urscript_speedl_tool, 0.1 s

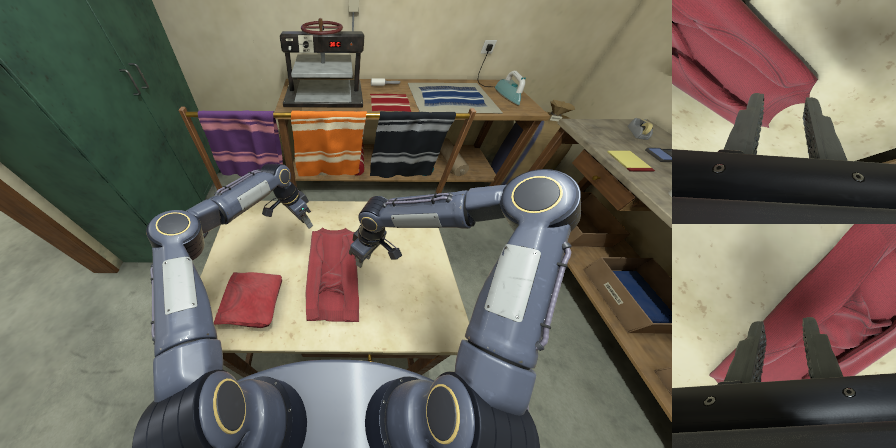R 87 679 422, -5 100 4, -68 0 -73, 30. L -107 689 585, 32 95 0, -58 20 79, 33. Base. Head 0 50. Camera 1600, 0 77 64, 100 0 0

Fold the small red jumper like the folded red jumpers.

speedl(in_tool([-0.066, -0.111, 0.025, -0.09, -0.20, -0.58]), a=5) # right
rq_move(184) # right
speedl(in_tool([0.011, 0.018, -0.006, -0.09, 0.09, 0.51]), a=5) # left
rq_move(179) # left
set_base([0.000, 0.000, 0.00])
set_head([0.00, 0.00])
